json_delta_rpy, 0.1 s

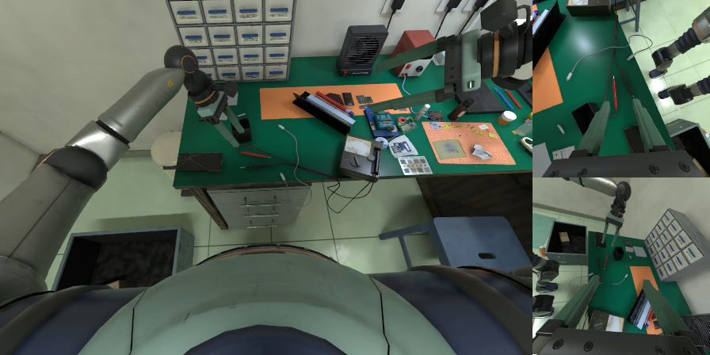R 440 -247 322, 36 69 -62, 93 -24 27, 80. L 496 60 119, -12 -40 -91, -96 28 1, 42. Camera 104 -3 604, 46 -2 -89, -5 -100 0

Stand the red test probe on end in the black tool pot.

{"left": {"position": {"x": 4.0, "y": -2.3, "z": -1.0}, "grip": 0.24}}
